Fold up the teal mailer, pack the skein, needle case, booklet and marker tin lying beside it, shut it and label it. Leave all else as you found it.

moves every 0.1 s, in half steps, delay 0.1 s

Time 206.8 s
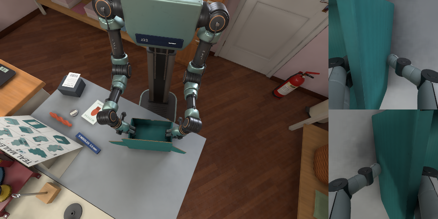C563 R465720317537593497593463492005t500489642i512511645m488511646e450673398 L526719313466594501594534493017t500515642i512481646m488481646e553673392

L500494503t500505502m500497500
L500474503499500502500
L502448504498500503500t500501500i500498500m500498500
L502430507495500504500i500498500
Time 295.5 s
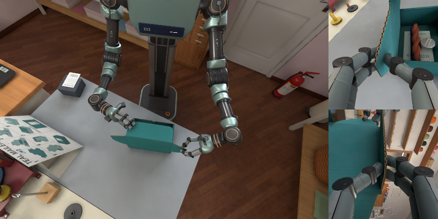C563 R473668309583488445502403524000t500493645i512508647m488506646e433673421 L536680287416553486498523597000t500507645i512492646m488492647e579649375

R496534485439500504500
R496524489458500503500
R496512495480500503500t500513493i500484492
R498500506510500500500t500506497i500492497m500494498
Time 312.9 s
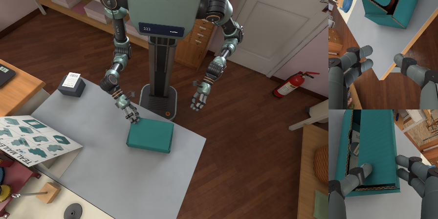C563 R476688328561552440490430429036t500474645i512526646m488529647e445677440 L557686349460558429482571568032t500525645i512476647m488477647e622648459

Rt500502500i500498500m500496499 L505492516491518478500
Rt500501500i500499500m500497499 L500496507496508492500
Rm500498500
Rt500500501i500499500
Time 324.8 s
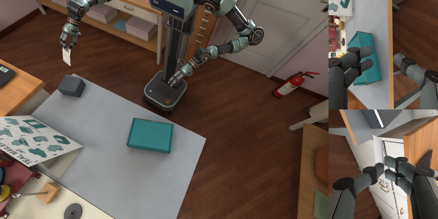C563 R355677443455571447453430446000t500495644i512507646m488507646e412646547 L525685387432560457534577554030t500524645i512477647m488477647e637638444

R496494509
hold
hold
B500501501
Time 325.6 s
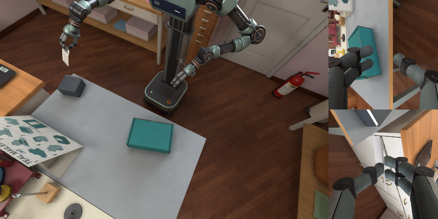C563 R359676436451571449451429449000t500495644i512507646m488507646e413647542 L532684385434560454532577555030t500524645i512477647m488477647e641638444

B509547556
B510555565
B510560571
B510564577
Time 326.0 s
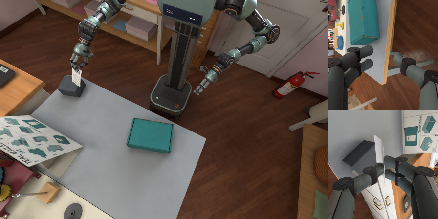C563 R389676393460571442460429442000t500495644i512507646m488507646e423647510 L569685373443560444522577560030t500524645i512477647m488477647e663637450

B510564577
B510563576
B510562575
B510557569
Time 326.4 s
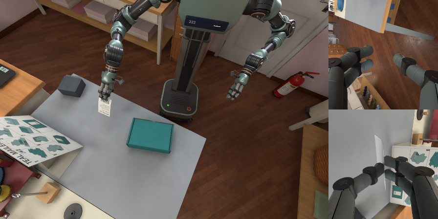C563 R440676347474571434475429434000t500495644i512507646m488507646e446647469 L619685368457560432508577563030t500524645i512477647m488477647e693637464

B509550561
Rt500507497m500491496 B508543552
R494500505498500499500 B506534542
B505524530
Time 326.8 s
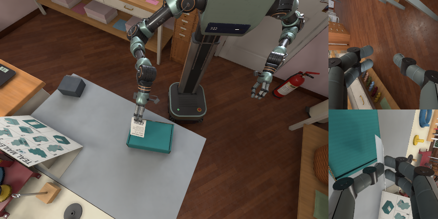C563 R485675320486571431487429431000t500494644i512507646m488507646e470647439 L658685372469560426496577564030t500524645i512477647m488477647e714637481

B503513517
L493496502
hold
hold
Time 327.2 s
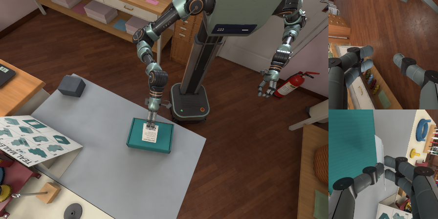C563 R496676315489570430490429430000t500494644i512507646m488507646e479646431 L667685374472560425494577563030t500524645i512477647m488477647e720638487

hold
hold
hold
hold
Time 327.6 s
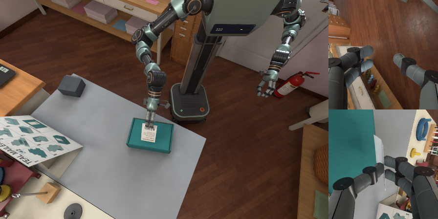C563 R495676315489570430489429430000t500494644i512507646m488507646e479647432 L666685374473560425494577563030t500524645i512477647m488477647e720638487

hold
hold
R497518508
R496538515
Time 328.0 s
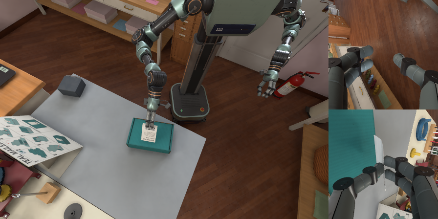C563 R495676315489570430489429430000t500494644i512507646m488507646e479647432 L666685374473560425494577563030t500524645i512477647m488477647e720638487

R497548523
R499544527
R503544530
R504544528t500511495m500493497
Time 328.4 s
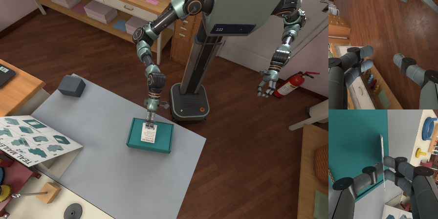C563 R495686320489570430489429430000t500493645i512506645m488506645e479648436 L666685374472560425494577563030t500524645i512477647m488477647e720637487

R504544528
R503544525
R503546522i500492497
R501544518503500500500t500508496i500494498m500494498
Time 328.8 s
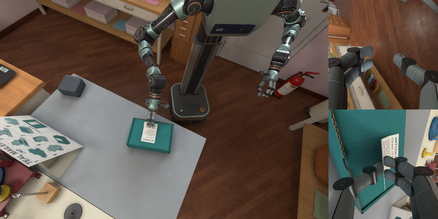C563 R496696325489570430489429430000t500494645i512506646m488507645e481650442 L666685374473560425494577563030t500524645i512477647m488477647e720638487

R500524507511500498500t500503499i500498499m500498499
R498502496522500497500t500499500i500501500m500501500
R498494489528500496500t500498500i500502500m500502500
R498492486529500495500t500500499i500500499m500500499
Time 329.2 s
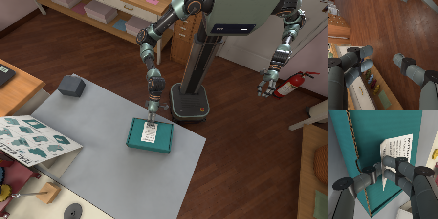C563 R495700326490577437488437423000t500492645i512508646m488508646e484653441 L666684375473560424494577563030t500524645i512477647m488477647e720638487

R500494487529500495500t500499500i500501500m500501500
R498496489528500496500t500496500i500504500m500504500
R500496490525500497500t500487501i500512501m500512501
R498496489525500497500t500491501i500506501m500506501
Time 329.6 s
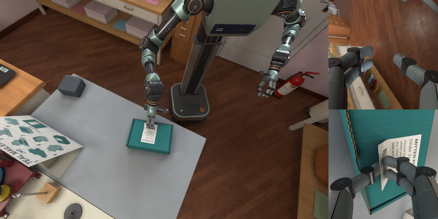C563 R495700324493589455486454412004t500490645i512510646m488510646e488656430 L666685374473560425494577563030t500524645i512477647m488477647e720638487

R497498490528500496500t500485501i500509501m500510501
R497498490528500496500t500490500i500504500m500504500
R497500490528500496500t500487499i500508500m500508500
R499500492528500496500i500505500m500505500
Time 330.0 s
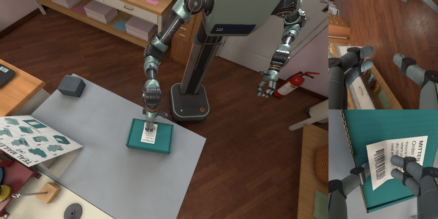C563 R495700322496596474485473405028t500474645i512519646m488520646e495657417 L666685374473560425494577563030t500524645i512477647m488477647e720638487

R499502492528500496500t500491499i500506500m500506500
R499502492531500496500t500493499i500505500m500505500
R499502494534500495500t500496500
R500502497534500495500t500499500
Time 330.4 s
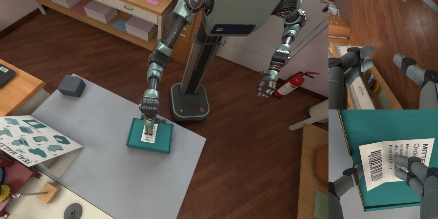C563 R495701320500600496485496401045t500464644i512526647m488527646e503654403 L666685374473560425494577563030t500524645i512477647m488477647e720637487

R501500498521500499500t500502501
Rt500498501i500499500m500499500
Rt500505500i500495499m500496499
Rt500510498i500491498m500492498
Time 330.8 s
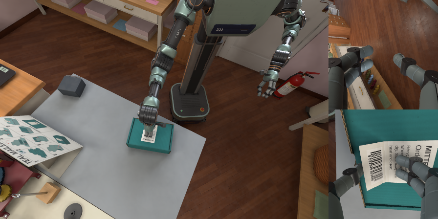C563 R495701320501600509485509401046t500464645i512527646m488527646e508649393 L666685374472560425494577563030t500524645i512477647m488477647e720637487

R501502506t500513498i500491498m500491498
R501502518t500512498i500492499m500491499
R505502534t500499502i500508502m500507502
R503500535
